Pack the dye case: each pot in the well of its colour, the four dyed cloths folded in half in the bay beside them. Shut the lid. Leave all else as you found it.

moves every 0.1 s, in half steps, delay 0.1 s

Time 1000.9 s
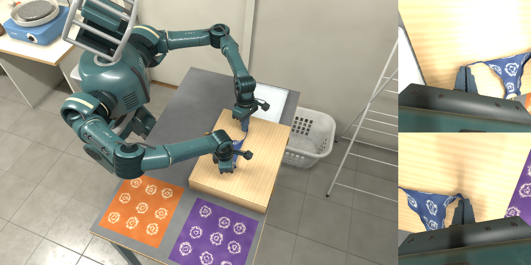C553 R519751400518598509497510401002e444676364 L537750446504597476430486430002e513694531

hold
hold
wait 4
R500494500 L500496500
R498490499 L499490502
R497480501 L497480501
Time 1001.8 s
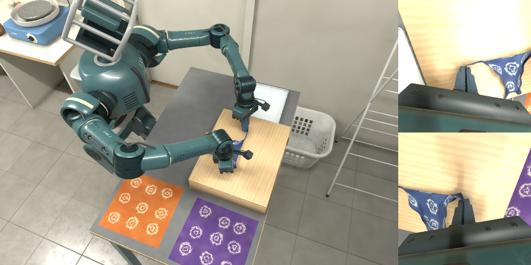C553 R519750400518598509497510401002e444676364 L537749445504597476430486430002e513694531

R495472503 L496472501
R492462504e491474501 L493462502
R490454505 L488454505
R485442508 L482442505
R478436510 L477436507
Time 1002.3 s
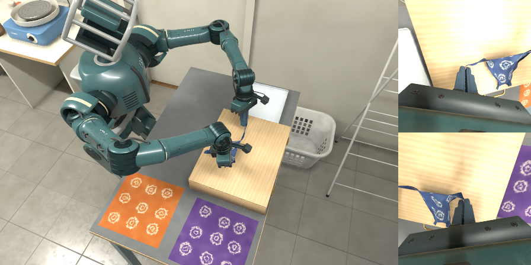C553 R517740401518598509497510401002e441671364 L534740446505597476430486430002e513690532

R469434513499498502500 L469434511503502499500
R461436517497496503500 L460436513504504499500
R454440519496492505500 L453438517508508500500
R447444521496490505500e470462501 L446444519510510501500
R442452524496490505500 L441450521508510500500
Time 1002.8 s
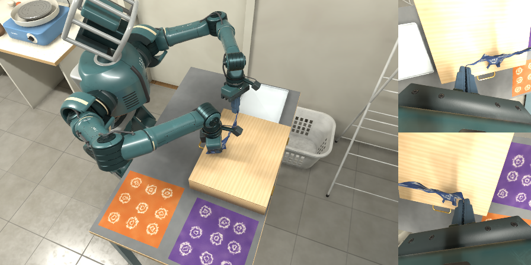C553 R506723405515599508501508400002e435663363 L524722450505598480427490432002e511682535

R439458527494490505500 L438458525508510500500
R437464529494488506500 L436464524510510501500
R435468528496488507500 L433468525511510499500e491468503
R435472526496490505500 L434470524511510499500
R438474525496492505500 L438472523508510500500
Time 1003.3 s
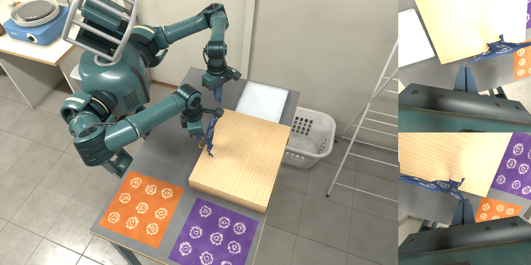C553 R489713412510599504511503401002e426655362 L507712457504599488421496438002e509674537

R447476523496492505500e478478504 L445476521508510502500
R454478519498492506500 L454478519506508500500
R459482517497494503500 L460482515506506500500
R467486513497494503500 L465484512506504502500
R474488511 L472488510504504501500
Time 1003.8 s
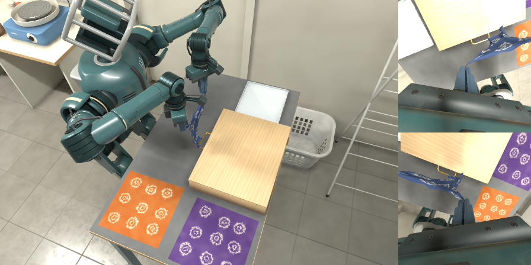C553 R476707417507600501517500402002e420650362 L493706462504600495417500444002e508669537

R480490511499496502500 L479490508503504499500
R486494506 L486494506
R492496504 L492496504502502501500
R497498501499500502500 L497498501
hold
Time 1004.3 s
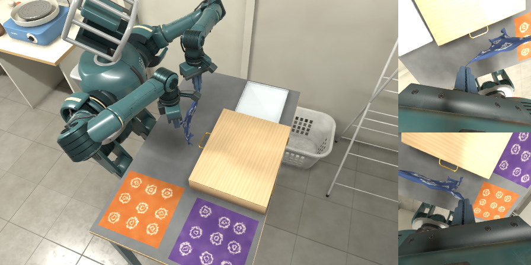C553 R471705419506600501520500402002e419649362 L489704463503600497416501446002e507667536

hold
hold
hold
hold
hold
hold
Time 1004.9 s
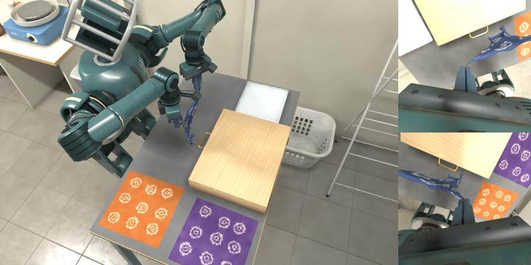C553 R471705419505600500520499402002e419649362 L489704463503600497416501446002e507667536

hold
hold
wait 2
R498500499
R499500497 L501500503
R498500493 L502500507
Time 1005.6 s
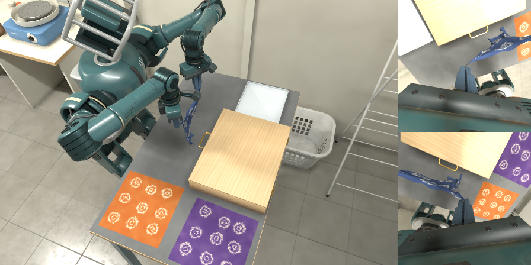C553 R471705419505600500520499402002e419649362 L489704463503600497416501446002e507667536

R497500491 L503500509
R494500492 L503500509
R496500492 L503500509
R497500491 L503500509
R497500491e490498497 L504500508
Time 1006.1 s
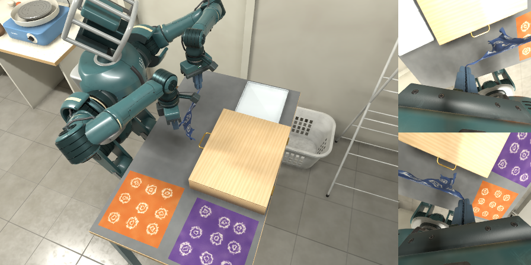C553 R470705417505600501520500402002e417650361 L490704465503600497416501446002e507667538

Re492496500 L503500505
R499500496 L503500505
hold
R499500497
hold
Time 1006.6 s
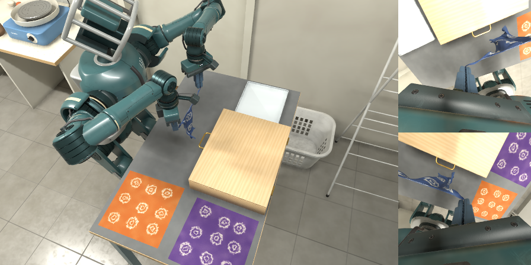C553 R470705416505600501520500402002e416650360 L490704467503600496416501446002e507668540

hold
hold
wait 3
L500500500
R502500501 L498500499
R503500505 L497500495e497490497
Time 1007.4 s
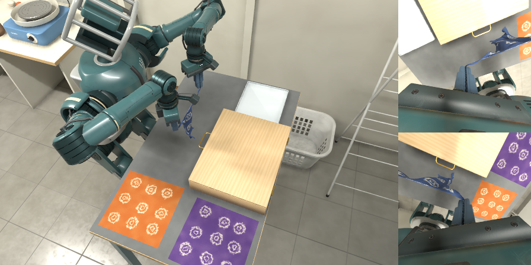C553 R470705416505600501520500402002e416650360 L490704467503600496416501446002e507668540

R502500507 L498500493
R503500509 L496500492
R505500510 L495500490
R505502510 L495500488
R503500509 L497500489
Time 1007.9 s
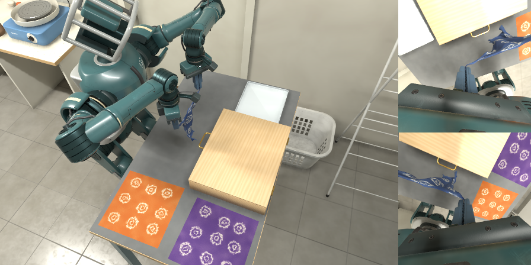C553 R471705418505600500520499402002e418649362 L489704465503600497416501446002e506666538

R503500509 L497500491
R505500510 L497500491
R503500509 L497500491
R502500507 L496500492
R503500505 L497500495
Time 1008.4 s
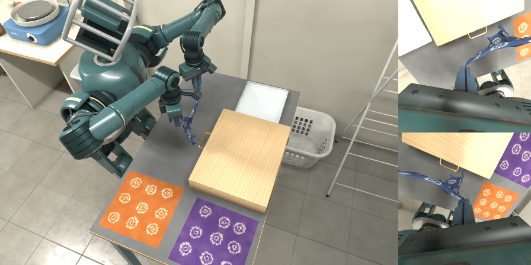C553 R472705420505600500520499402002e420649364 L488704462503600497416501446002e507666535

L499500497
hold
hold
hold
hold
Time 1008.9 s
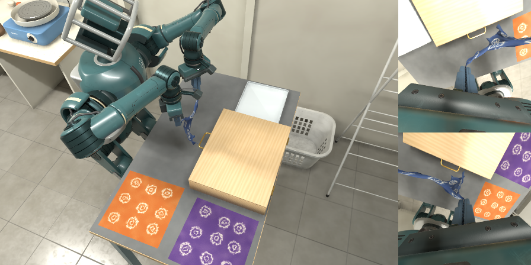C553 R472705421505600500520499402002e420648364 L488704461503600497416501446002e507666534

hold
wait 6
B498500500
B490499500
B476496500
B462494500
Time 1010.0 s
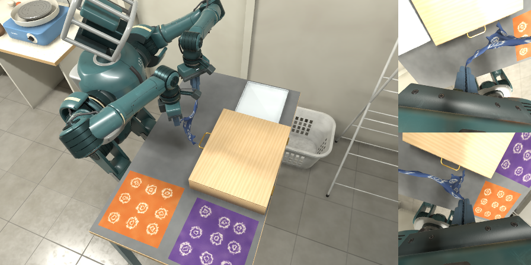C553 R470706422505600501520500402002e419648364 L486705462503600497416501446002e505666535

B452492500
B449492500
B455493500
B466495500
B482497500
